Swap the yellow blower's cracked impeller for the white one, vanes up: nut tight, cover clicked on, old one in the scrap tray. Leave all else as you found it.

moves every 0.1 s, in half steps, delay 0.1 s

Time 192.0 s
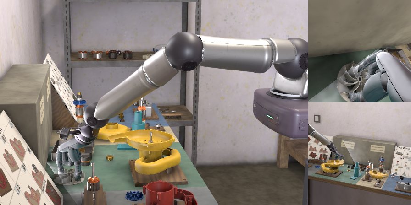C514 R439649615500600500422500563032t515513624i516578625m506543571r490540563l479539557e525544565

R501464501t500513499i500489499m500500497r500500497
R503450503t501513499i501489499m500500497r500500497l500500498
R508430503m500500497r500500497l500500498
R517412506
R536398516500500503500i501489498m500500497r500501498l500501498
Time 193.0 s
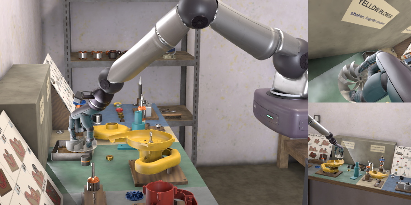C514 R452620620498600500422499563029t515515624i515575625m506544563r490541557l478541551e535510569

R617442548499500501500r500501499
R619450548499500501500
R622456548499500501500
R624464550499500501500
R626476553499500501500
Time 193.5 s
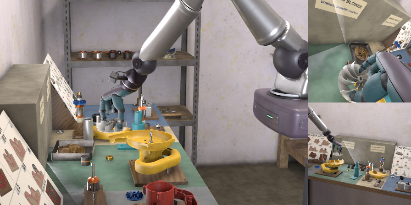C514 R476609630497600499422498563029t515515624i515575625m506545563r490542556l478541551e549488584

R625488551499500501500
R612508546
R594524538
R565538524
R539542513499500501500
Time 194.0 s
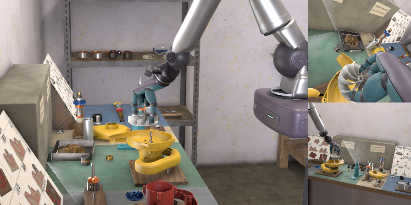C514 R499609639496600499422497563029t515515624i515575625m506545563r490542556l478541551e557480604

R520538507
R508532503
R504520502
hold
hold
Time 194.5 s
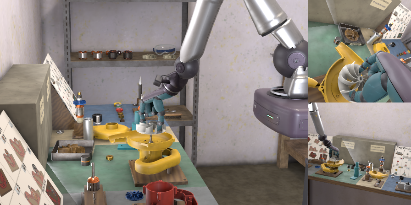C514 R502616640495600498422497563029t515515624i515575625m506545563r490542556l478541551e553483609

hold
hold
R501500501503500500500
R503504503504500502500
R503508503
R503510503
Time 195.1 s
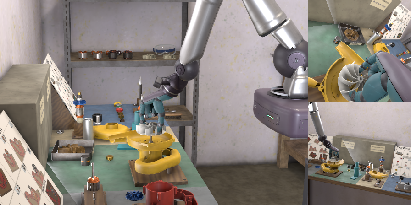C514 R502617640495600500422496563029t515515624i515575625m506545563r490542556l478541551e552483609

R501512501
R501512501
R503498500
hold
hold
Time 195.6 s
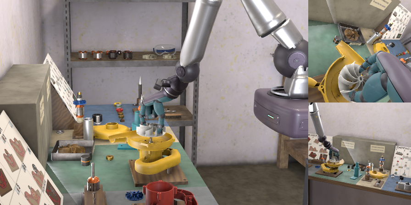C514 R502618640494600500422496563029t515515624i515574625m506545563r490542556l478541551e551484609

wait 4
R500498500
hold
R499502501
R501508501
R501512501
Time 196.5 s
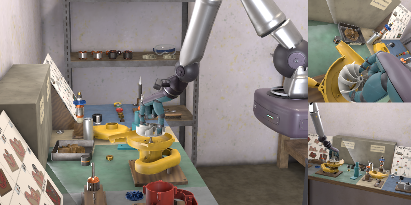C514 R502618640494600500422496563029t515515624i515574625m506545563r490542556l478541551e551484609

R503498500
hold
hold
hold
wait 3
R501498501499500499500
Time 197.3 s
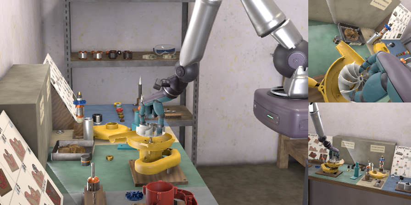C514 R502618640495600500422496563029t515515624i515574625m506545563r490542556l478541551e551484609

R501500501496500498500
R501504501
R503508500
R501512499
R503498500
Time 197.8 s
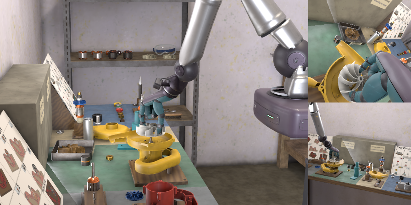C514 R502618640495600498422497563029t515515624i515574625m506545563r490542556l478541551e551484610

R503498500
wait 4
R501498499
hold
R500500497501500499500
R500504497
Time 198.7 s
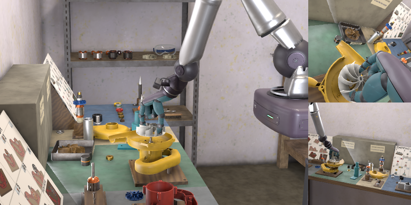C514 R502618640495600498422498563029t515515624i515574625m506545563r490542556l478541551e552484610

R501508499
R503512500
R501512501
R501514501
R501514501
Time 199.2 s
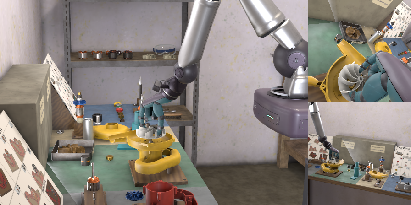C514 R502620640496600499422498563029t514515624i515574625m506545563r490542556l478541551e550486609

R501514499
R501514499
R501512499
R503514500
R501514501
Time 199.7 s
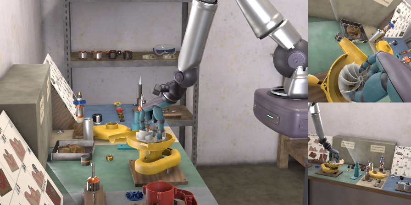C514 R502623640496600499422498563029t514515624i515574625m506545563r490542556l478541551e547488611

R501514501
R501512501
R501512499
hold
hold
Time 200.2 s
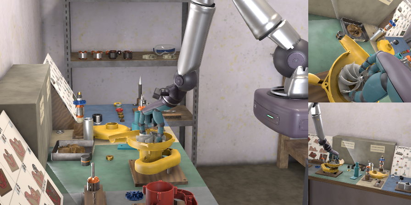C514 R502626640496600499422498563029t514515624i515574625m506545563r490542556l478541551e545490612

R503498500
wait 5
Rt501509499i501493499r500501500
Rt500503500i500497500
Rt500499500i500501500r500499500
R500500500t500497500i500503500r500499500
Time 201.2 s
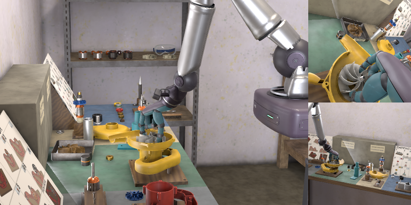C514 R502625640496600499422498563030t514515625i515575625m506545563r490543556l478541551e545490612

Rt500495500i500505500
Rt501485499i500517500m500499505r500498502l501498502
Rt501484499i500520500m500499506r500499506l500498505
Rt501490500i501519499m500500506l500499504
Rt501499500i501505499m500500506r500500503l500500503
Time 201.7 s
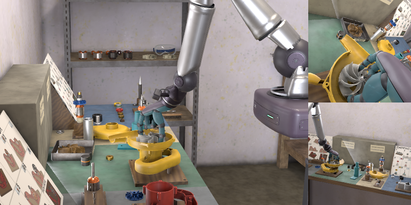C514 R502626640496600499422498563053t514500624i515593625m506544568r490540560l478539554e545490611

Ri500497500m500500505r500500502
Rt500503500m500500504r500500502l500500502
Ri500497501r500500502
R503496500r500500502l500500502
R503484500i500499500r500500502
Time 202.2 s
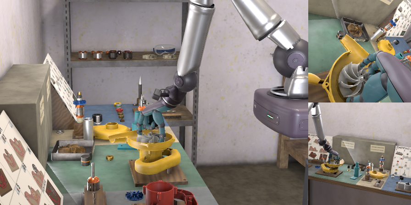C514 R502626640496600499422498563051t515501624i515593625m506544574r490540564l478539557e545490612

R501470501l501500502
R494458505500498500500r500500501
R484456512500494500500
R464462520500476500500
R446472530500456500500
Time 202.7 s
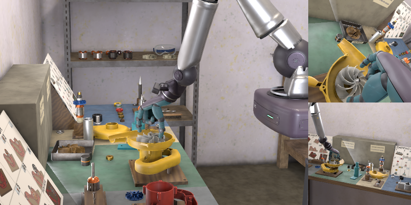C514 R500619641496600499421498561051t515502624i515592625m506544574r490540566l479539560e550485611

R436482537500438500500
R434488541500430500500
R437494538500426500500
R439496537500424500500
R437498538500424500500
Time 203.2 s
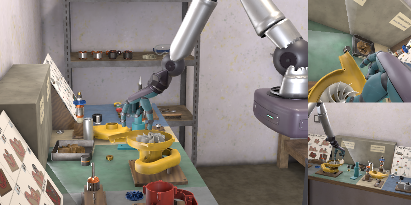C514 R488617647499600498402499522051t515502624i515592625m506544574r490540566l479539560e560490643

R433500542501420501500
R427504548503416503500e585698701
R427512550501414504500e556722657
R433524548501412504500
R444542537500412503500
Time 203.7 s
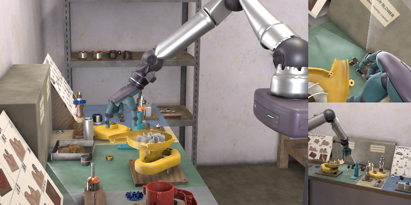C514 R473619655501600499407501464051t515502624i515592625m506544574r490540566l479539560e573526679

R459560526500412503500
R475572514499416501500
R487576506499424501500
R496570501500444500500
R500560500501464501500
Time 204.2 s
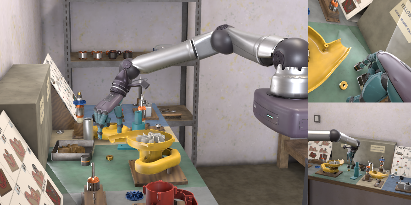C514 R466632661500600499442499419051t515502624i515592625m506544574r490540566l479539560e562555679

R501540499501482501500
hold
hold
hold
hold
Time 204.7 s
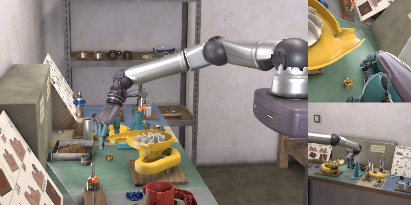C514 R466639661500600499451499413051t515502624i515592625m506544574r490540566l479539560e559559677

hold
hold
R502496496
hold
R502496496
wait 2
R504514499t500508500i500492500
R504530499501498499500t500513500i500487500
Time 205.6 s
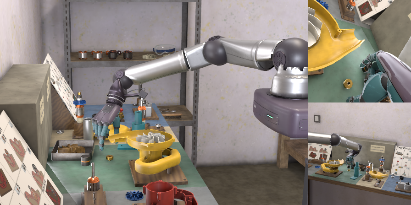C514 R466638660500600499451499413050t515502624i515591625m506544574r490540566l479539560e559559677

R504540499t500513500i500487500
R504536499t500502500i500498500
R503530497t500505500i500494500m500500499r500500499l500500499e497524494
R504526499t500502500i500497500m500500501r499500500l500499500e499524496
R501524499t500503500m500500501
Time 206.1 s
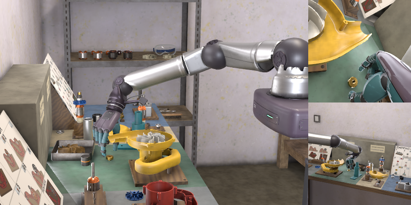C514 R466645660501600500452500412031t515515624i515577625m506544574r490540565l479539559e558564676

R501524499t500501500i500498500r500500501
R501516499t501506499i501493499m500500498r500500499l500501499
Rt500502500i500498500m500500499r501500500l500501500
Ri500503500
Rt500498501m500500501r500500501
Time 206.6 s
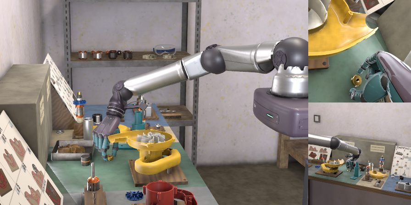C514 R466649660501600500452500412024t515519624i516572625m506544573r490540565l478539559e557566675

Rt500499500
hold
Rt500513500i500489500
Rt500512500
Rt500512500i500489500
